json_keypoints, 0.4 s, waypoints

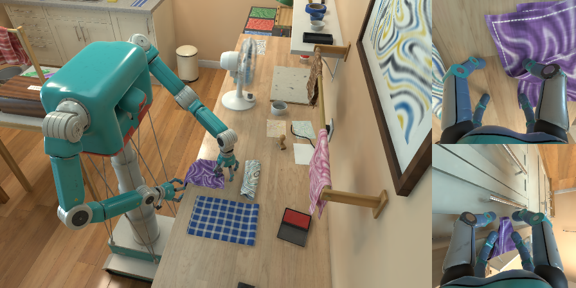R 302 -55 854, 49 70 -52, -36 71 61, 39, tips 0 -26 123, 26 0 123, 0 26 123, -25 0 123. L 497 33 924, 0 0 -100, -79 -62 0, 80, tips 0 46 123, 46 0 123, 0 -47 123, -47 0 124. Base. Camera 669 -909 2011, -16 71 -69, 98 22 -1
{"right": {"points": [243.2, -138.7, 916.6, 313.0, -76.2, 836.0, 291.8, -34.2, 872.0], "thumb": [0.0, -26.2, 122.9], "index": [26.5, 0.0, 123.0], "middle": [0.0, 26.4, 123.1], "ring": [-24.7, 0.0, 123.2]}, "left": {"points": [497.5, 32.7, 1043.6, 457.6, 2.2, 923.7, 536.2, 63.5, 923.4], "thumb": [0.0, 46.5, 123.4], "index": [46.5, 0.0, 123.3], "middle": [0.0, -46.6, 123.0], "ring": [-46.8, 0.0, 123.6]}, "base": [0.0, 0.0, 0.000]}

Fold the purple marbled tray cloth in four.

{"right": {"points": [247.4, -127.6, 917.4, 316.8, -64.9, 836.6, 295.5, -22.9, 872.7], "thumb": [0.0, -26.1, 122.9], "index": [26.6, 0.0, 123.0], "middle": [0.0, 26.5, 123.0], "ring": [-36.8, 0.0, 125.3]}, "left": {"points": [497.8, 32.9, 1042.1, 457.8, 1.9, 922.3, 537.1, 63.8, 922.0], "thumb": [0.0, 47.4, 122.4], "index": [46.8, 0.0, 123.3], "middle": [0.0, -46.2, 123.2], "ring": [-47.1, 0.0, 124.0]}}
